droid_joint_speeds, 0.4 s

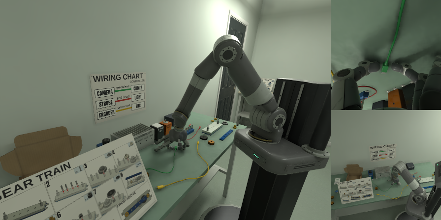R joints -1 37 -34 127 14 17 -34, 420 -277 5, -2 -28 -96, 97 -22 5, 26, tips 0 -26 157, 30 125 157, 0 24 160, -30 125 157. Torso joints 780. Base. Camera 703 565 563, -23 -92 -31, -97 23 3

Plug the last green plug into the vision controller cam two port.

[0.00, 0.00, 0.00, 0.00, 0.00, 0.00, 0.00, 0.91, 0.000, 0.012, 0.001, 0.000, 0.000, 0.000, 0.000, -0.019, 0.000, 0.000, 0.000, 0.000, 0.000, 0.000, 0.000, 0.000]
